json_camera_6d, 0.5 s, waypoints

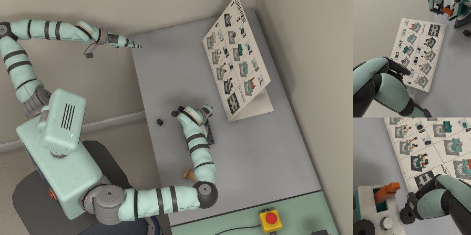R 113 7 1943, 7 44 90, 64 -71 29, 0, tips 23 55 91, 14 45 102, 5 37 53. L -191 -282 1961, 38 9 92, -92 -5 39, 61, tips 13 11 103, 13 -89 104, 5 -37 63. Base. Camera 1838, -7 -44 -89
{"right": {"position": [0.113, 0.007, 1.943], "rotation": [-0.763, -0.553, 0.335, 0.642, -0.708, 0.294], "gripper": 0.000, "thumb": [0.023, 0.055, 0.091], "index": [0.014, 0.045, 0.102], "middle": [0.005, 0.037, 0.053]}, "left": {"position": [-0.191, -0.282, 1.961], "rotation": [-0.081, 0.995, -0.062, -0.921, -0.051, 0.386], "gripper": 0.061, "thumb": [0.013, 0.011, 0.103], "index": [0.013, -0.089, 0.104], "middle": [0.005, -0.037, 0.063]}, "base": [0.000, 0.000, 0.000]}

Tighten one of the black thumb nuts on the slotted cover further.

{"right": {"position": [0.110, 0.012, 1.939], "rotation": [-0.784, -0.528, 0.326, 0.616, -0.727, 0.303], "gripper": 0.000, "thumb": [0.016, 0.049, 0.096], "index": [0.017, 0.029, 0.094], "middle": [0.005, 0.037, 0.055]}, "left": {"position": [-0.193, -0.280, 1.958], "rotation": [-0.080, 0.995, -0.060, -0.921, -0.051, 0.387], "gripper": 0.061, "thumb": [0.013, 0.010, 0.103], "index": [0.013, -0.089, 0.104], "middle": [0.005, -0.037, 0.063]}, "base": [0.000, 0.000, 0.000]}
